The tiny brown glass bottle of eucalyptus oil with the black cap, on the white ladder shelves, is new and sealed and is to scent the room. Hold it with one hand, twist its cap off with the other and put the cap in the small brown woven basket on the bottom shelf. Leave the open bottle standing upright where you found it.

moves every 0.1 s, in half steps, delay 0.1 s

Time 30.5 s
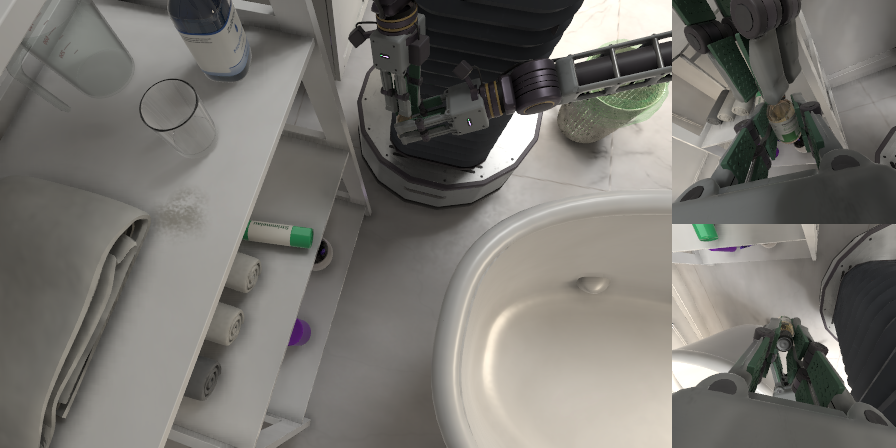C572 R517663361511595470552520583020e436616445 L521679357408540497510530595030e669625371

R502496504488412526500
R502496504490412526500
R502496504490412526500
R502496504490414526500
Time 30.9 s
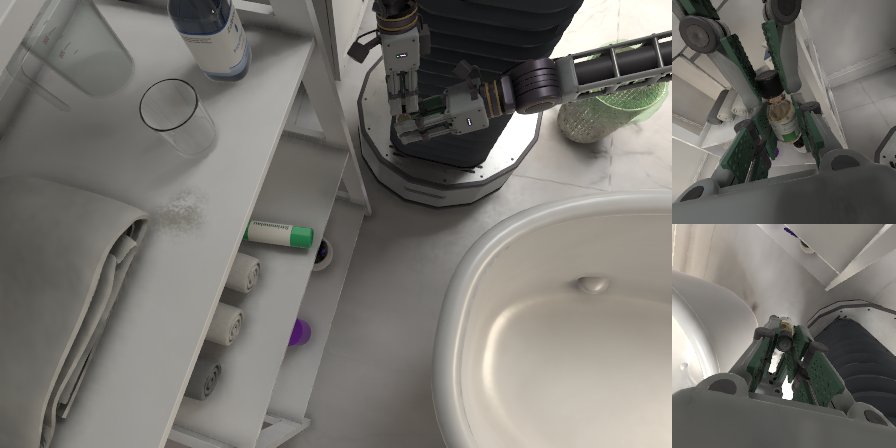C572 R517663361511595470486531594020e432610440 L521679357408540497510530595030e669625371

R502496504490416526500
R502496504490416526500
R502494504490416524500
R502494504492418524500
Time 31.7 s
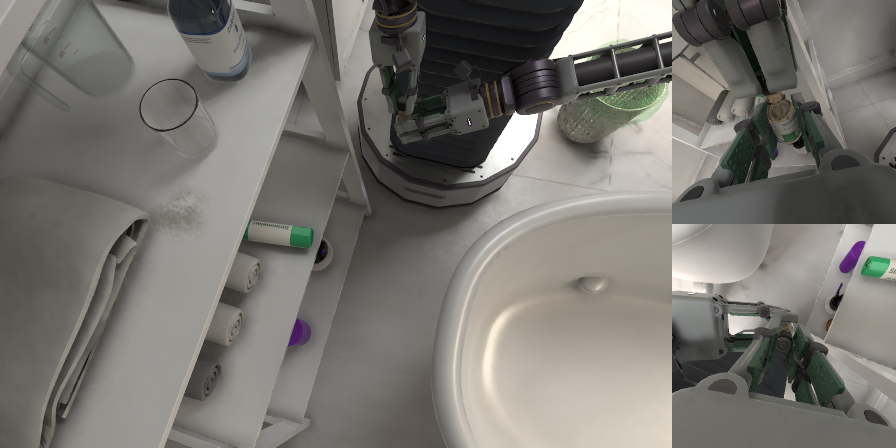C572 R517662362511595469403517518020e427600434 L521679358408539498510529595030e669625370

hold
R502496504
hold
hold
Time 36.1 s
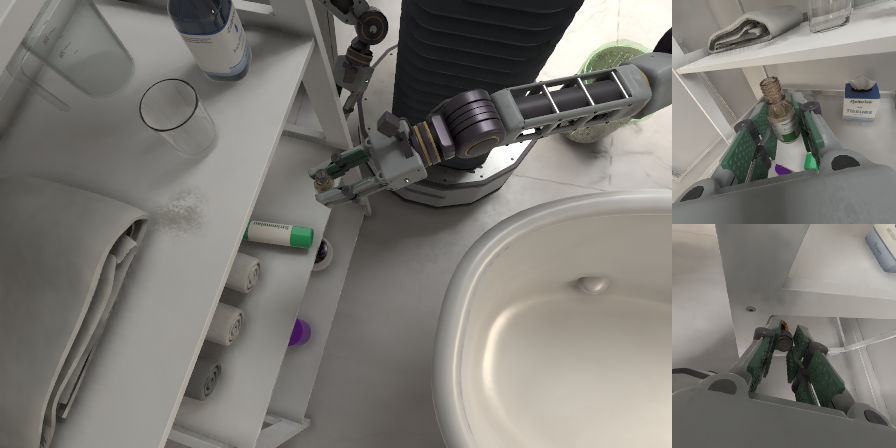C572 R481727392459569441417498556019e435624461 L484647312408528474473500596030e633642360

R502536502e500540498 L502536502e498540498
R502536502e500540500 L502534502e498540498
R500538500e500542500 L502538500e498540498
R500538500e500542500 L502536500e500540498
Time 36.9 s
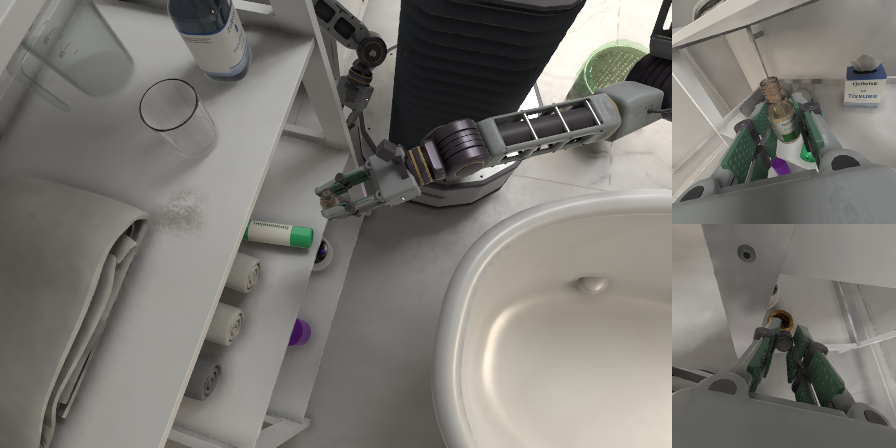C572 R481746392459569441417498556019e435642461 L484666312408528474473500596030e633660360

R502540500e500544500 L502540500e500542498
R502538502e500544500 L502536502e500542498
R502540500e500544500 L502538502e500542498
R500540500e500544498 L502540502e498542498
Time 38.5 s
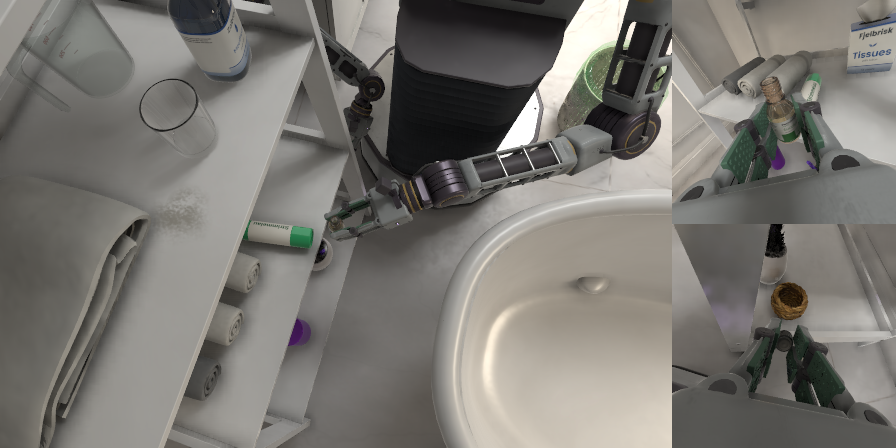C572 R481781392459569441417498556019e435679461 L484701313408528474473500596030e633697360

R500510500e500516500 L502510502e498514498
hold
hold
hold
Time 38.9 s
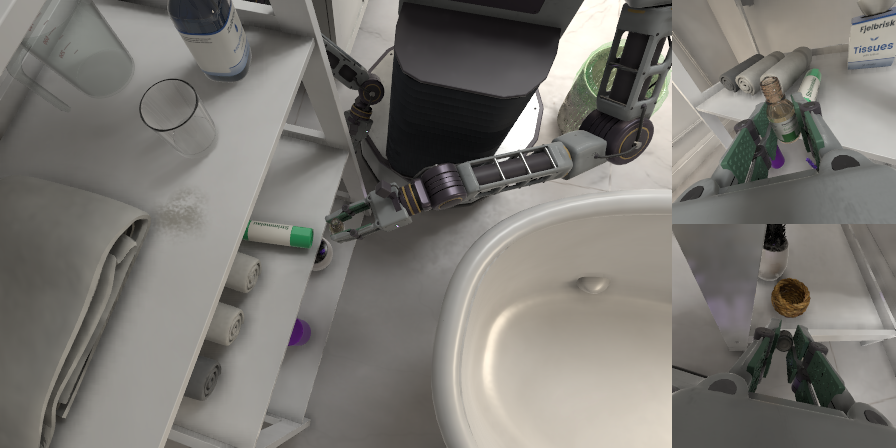C572 R481785392459569441417498556019e434682461 L484705312408528474473500596030e633701360

hold
R494498498 L496498496
R484500494500498500500 L490496490500498500500
R468502486500496498500 L482496480500494500500
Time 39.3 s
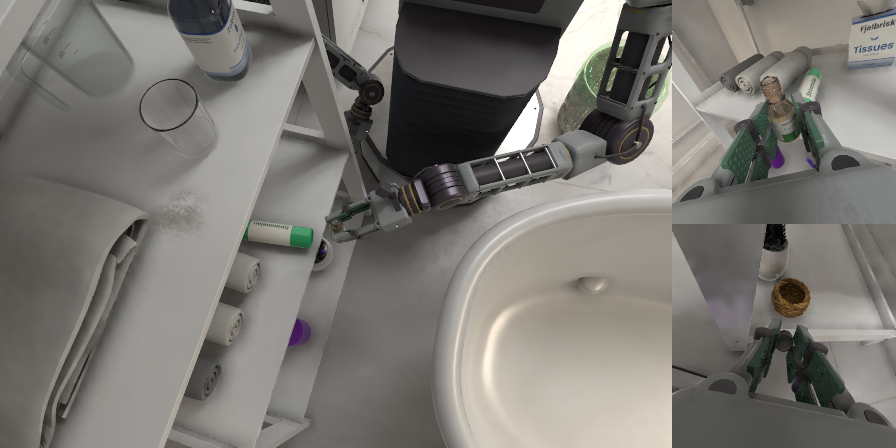C572 R480785392459569441417498556019e434682461 L484705312408528474473500596030e632701360

R454506478502494496500 L474498472500492500500
R442506466502490494500 L462502462500492500500
R438506456504486494500 L454504456498490500500
R442504446504484494500 L448508454498490500500
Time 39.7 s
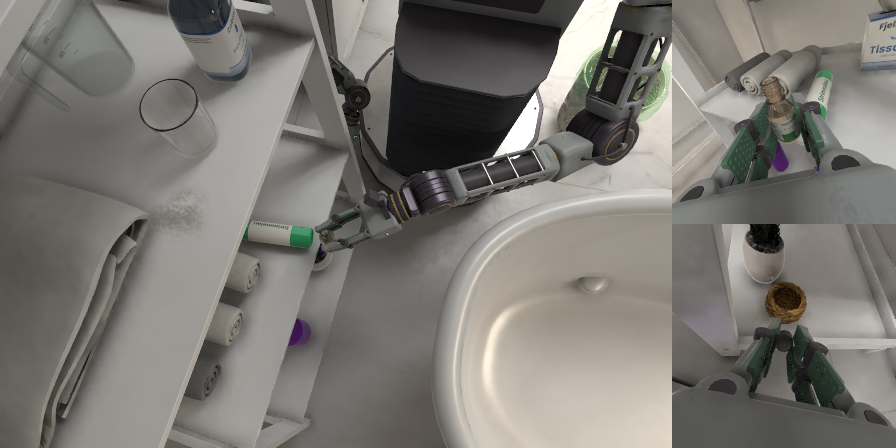C572 R471787387463571440415500552019e430677461 L478705306409528470468500595030e624701359

R448504442504484494500 L446512456500490502500
R460500444504486494500 L450514460500492502500
R472498452504488494500 L458514470500494500500
R482496464504492496500 L472508480500496500500
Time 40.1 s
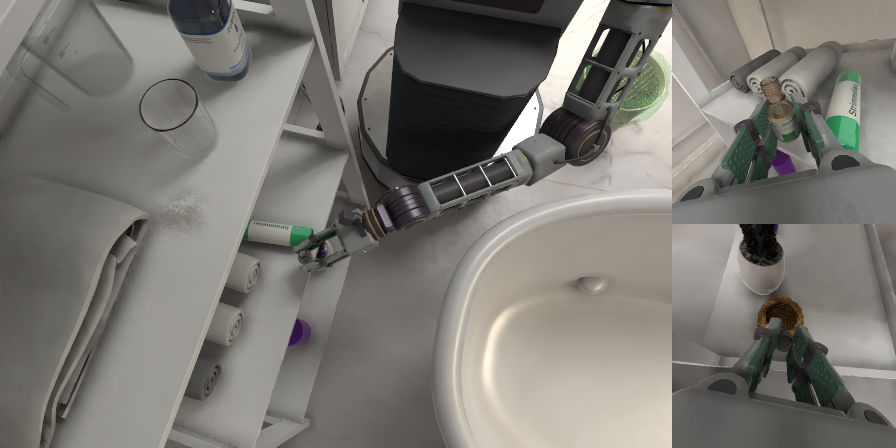C572 R460788375473574439409502542020e427671458 L466708296411527464463500593030e610698359

R490496478502494498500 L484504488500496500500
R498496490
hold
hold
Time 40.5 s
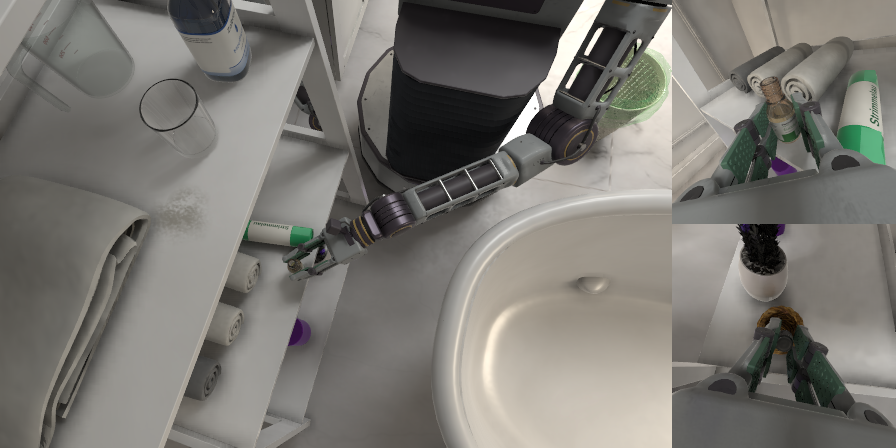C572 R457788370478576439407503538020e426670456 L461710293412528462460500592030e604697359

hold
hold
hold
L502496500
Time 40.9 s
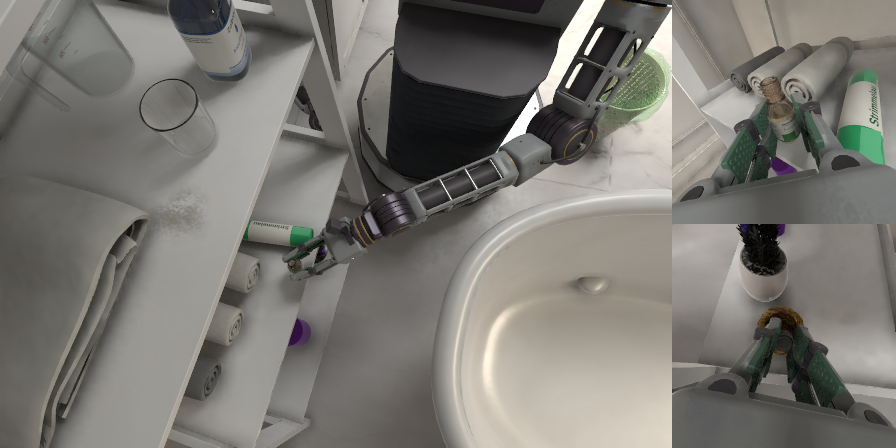C572 R457788369478576439407503538020e426670456 L461710293412528462460500592030e604697359

hold
hold
hold
R498504494
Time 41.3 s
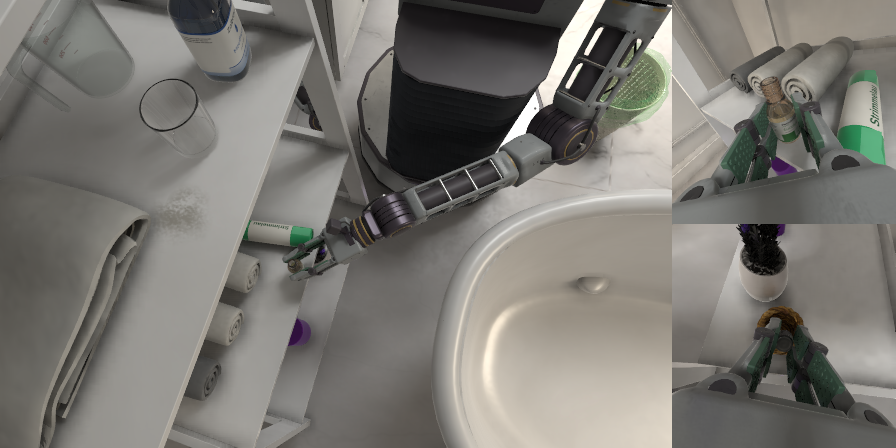C572 R457788369478576439407503538019e426670456 L461710293412528462460500592030e604697359

R496510488502498500500
R492520476
R490530468502498500500
R488540462502496500500
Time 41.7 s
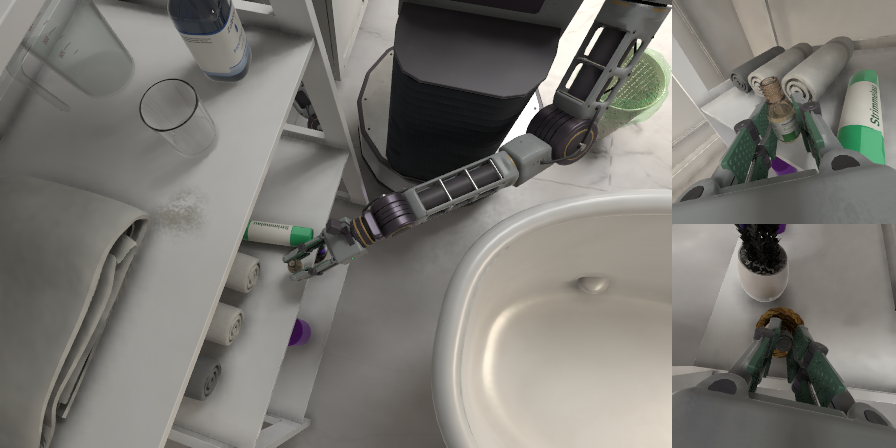C572 R456791367478577439407503537020e427672454 L462710293412528462460500592030e604697359

R486542462
R488538466502498500500 L502496500
R492534474
R494532480
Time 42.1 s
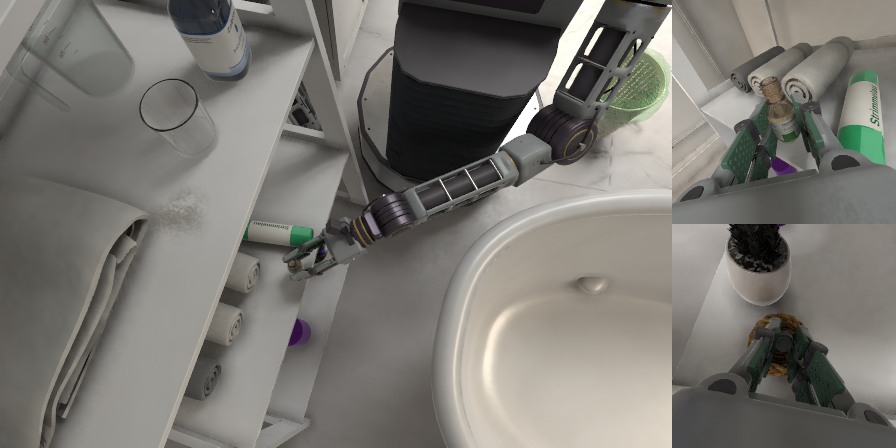C572 R453801359480577440406503535020e431679448 L461710293412528462460500592030e604697359

R494528484
R496522488
R496518490
R498512494
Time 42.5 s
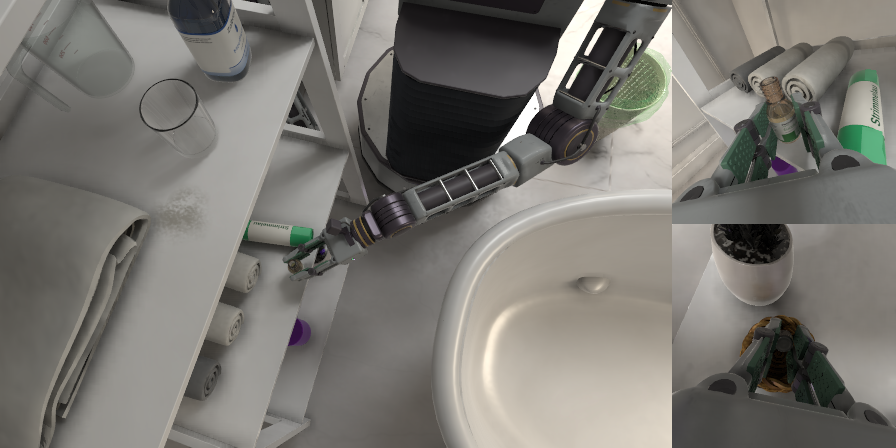C572 R452808355480578440406503535019e434684445 L462710293412528462460500592030e604697359

R500506496500500500510
hold
hold
hold
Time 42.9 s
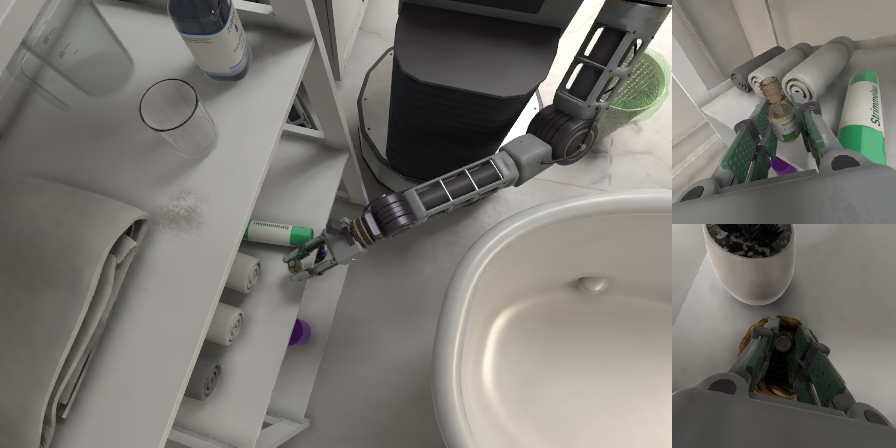C572 R452810354480578440406503535029e436686444 L462710293412528462460500592030e604697359

hold
hold
R502492502 L496498498
R502486506 L490500494
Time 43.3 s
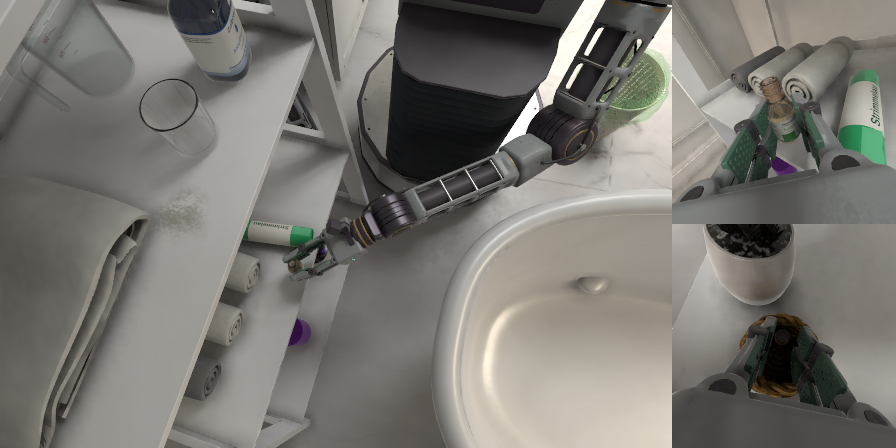C572 R452810354480578440406503535030e436686444 L462710293412528462460500592030e604697359

R504476512e486482502 L482504490
R506466516500500500505 L476508484
R508456520 L466512480
R510452530500500502516 L460512476
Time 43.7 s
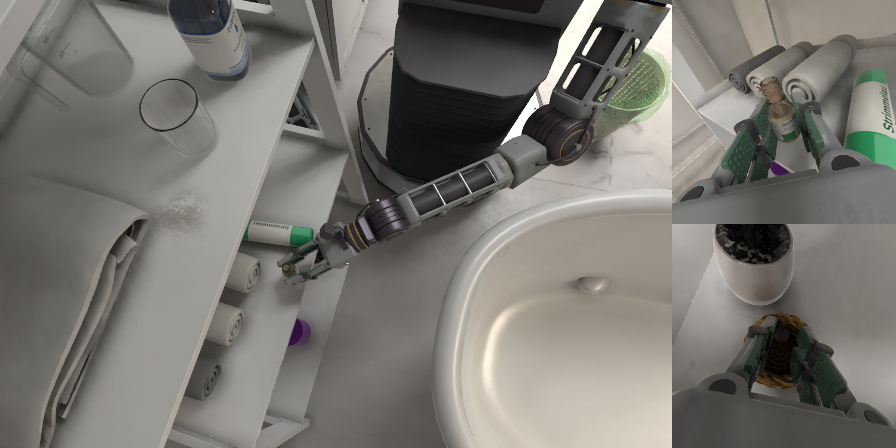C572 R452805356480578440406503535030e433682445 L458712290412528462460500592030e599694357

R514446538498502502500 L458514478500502500500
R516446542498502500513 L464516482
R514450540498502500500 L472516486
R512458536496502500505 L480514490
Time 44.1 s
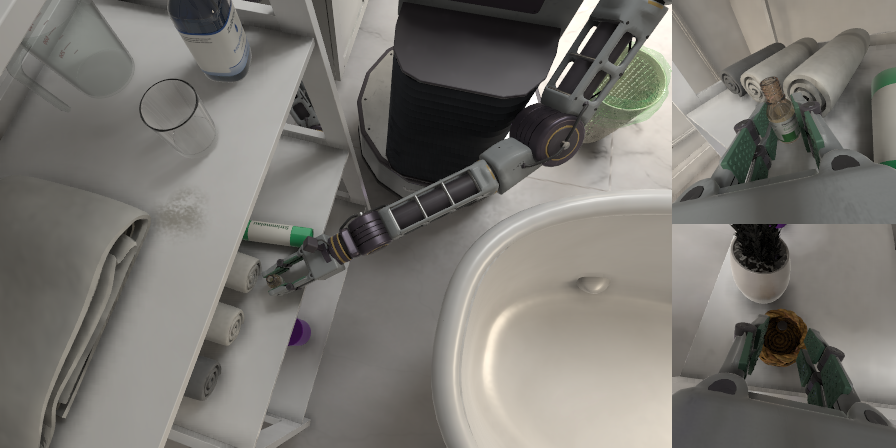C572 R455795363479577440407502536055e428675451 L449716285411527463461500592030e589683352

R510470528 L488512494
R506480516498502500500 L498510496
R504490506 L500504500
R502496504 L502500502
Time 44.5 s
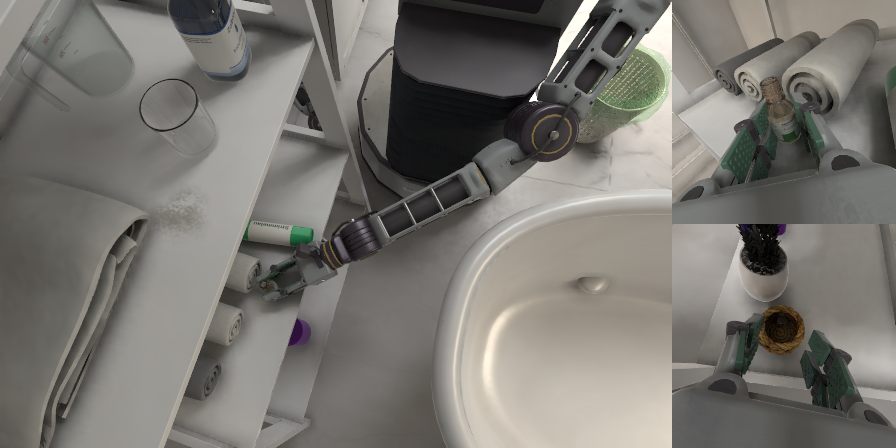C572 R457788369478576439407503537060e426670456 L446720283412527462461501592030e582674349

hold
hold
hold
L504496506500500500516
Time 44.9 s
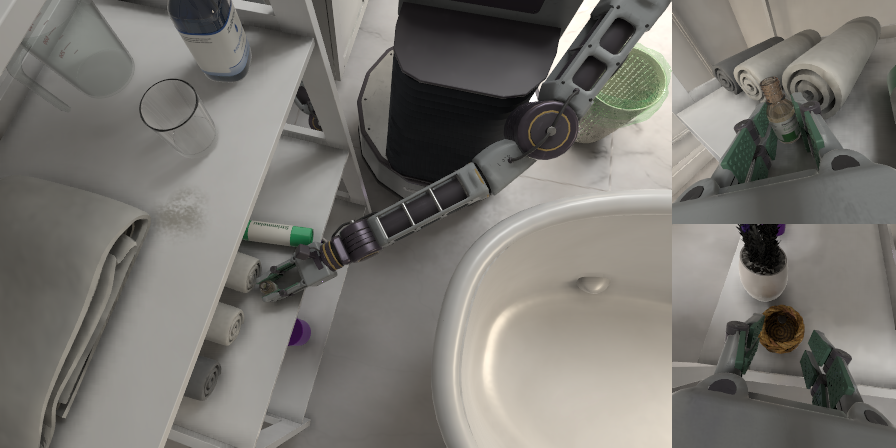C572 R457788370478576439407503538060e426670456 L445720282412527462461501592030e581672348

hold
hold
hold
L506496504
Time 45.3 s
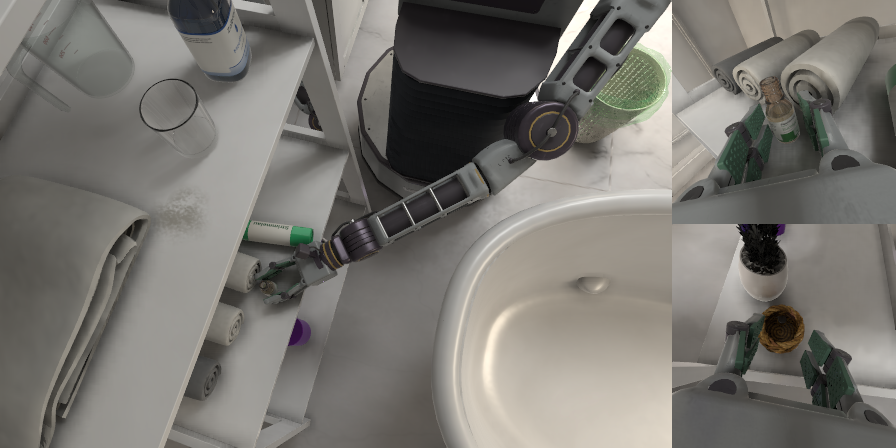C572 R457788370478576439407503538060e426670456 L445720283411527462461501592046e582672349

L512494506
L518490510
L528484512
L538478512500500500504e546556518
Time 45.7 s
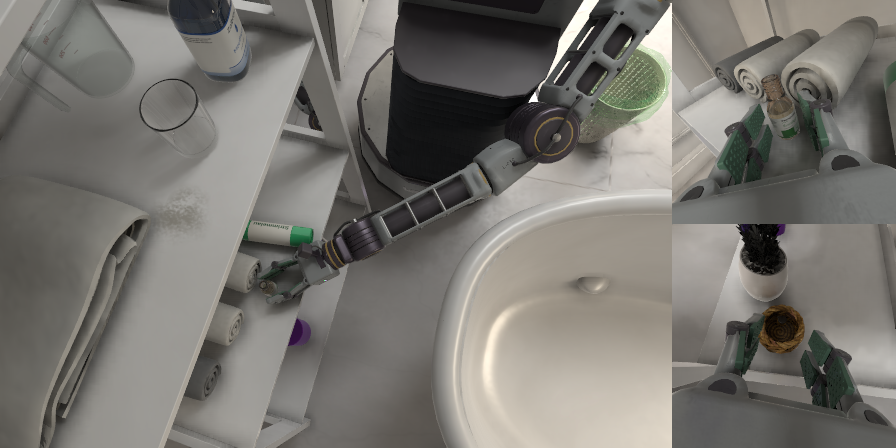C572 R457788370478576439407503538060e426670456 L447720284412528462461500592046e585678350

L548472516e556556518
L556468522500498502509e564556520
L564464526e568552522
L566462528498500502505
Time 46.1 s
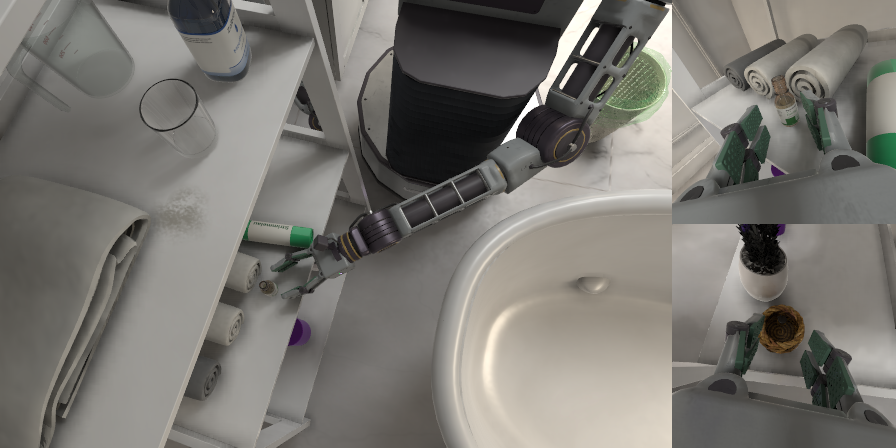C572 R457788370478576439407503538060e426670456 L456715287412528462460500592058e597691355

L558464528
L546472524
L530480518
L516488512
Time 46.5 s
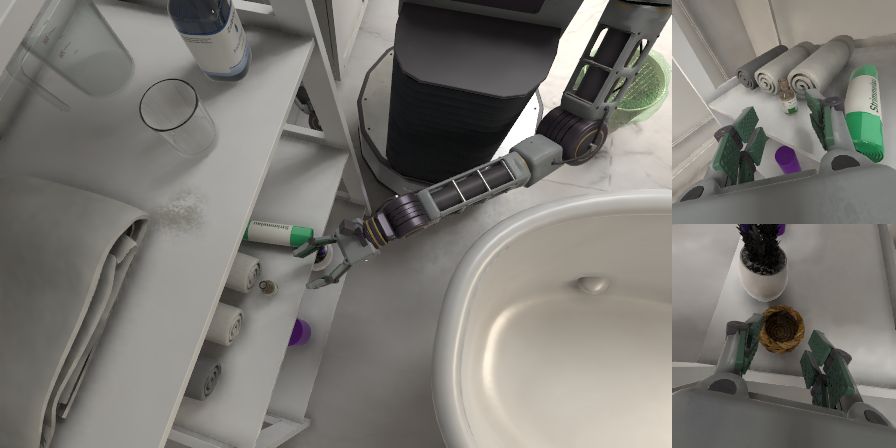C572 R457788370478576439407503538060e426670456 L468709292412528462460500592063e610699360

L506492508
L502494504500500500503
hold
L500496502
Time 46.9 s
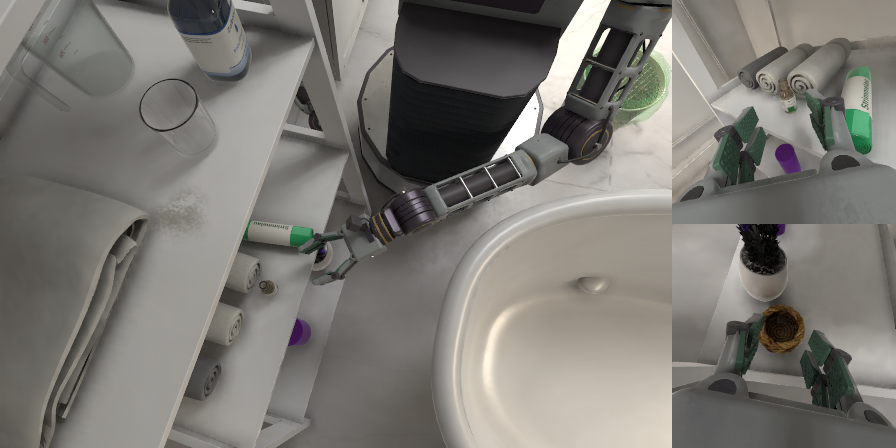C572 R457788370478576439407503538060e426670456 L471708294412527462460500592063e613700360

hold
hold
hold
hold
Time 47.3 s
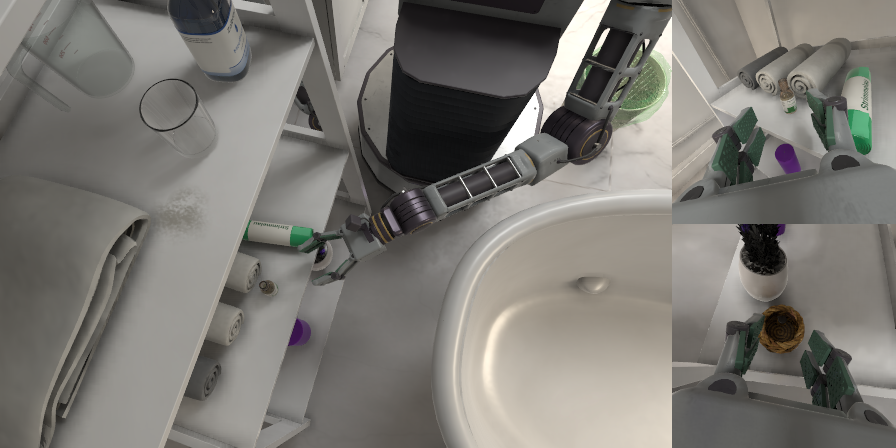C572 R457788370478576439407503538060e426670456 L471708294412527462460500592066e613700360

hold
hold
hold
hold
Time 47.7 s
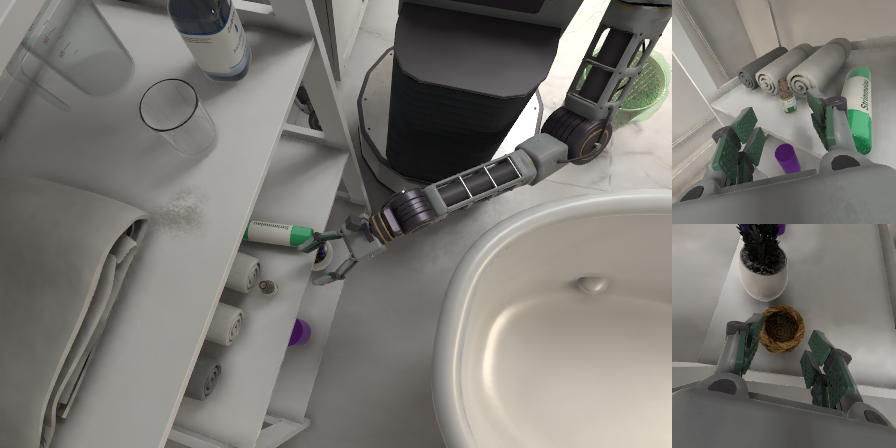C572 R457788370478576439407503538060e426670456 L471708294412527462460500592066e613700360

done
